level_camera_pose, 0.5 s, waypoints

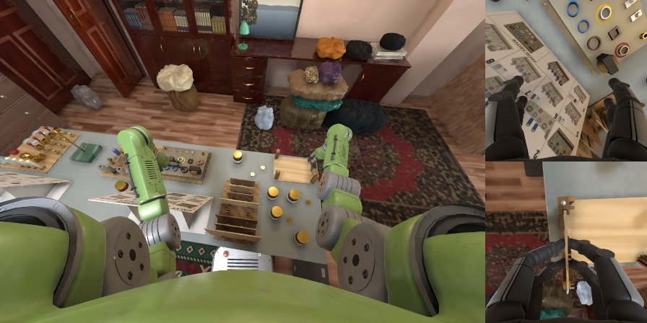R 415 786 464, -1 100 0, -99 -1 13, 0, tips 18 -6 146, 18 8 146, -18 8 146, -18 -6 146. L -345 659 332, 0 100 0, 75 0 66, 126, tips 18 74 147, 18 -74 147, -18 -74 147, -18 74 147. Base. Camera 878, 0 85 52, 100 0 0
R604696366499600500401499513000t500500500i500500500m500500500r500500500 L414665333500600500575500566126t500500500i500500500m500500500r500500500 B500500500

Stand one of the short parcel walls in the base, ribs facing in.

R604699366500600500401500513000t500499500
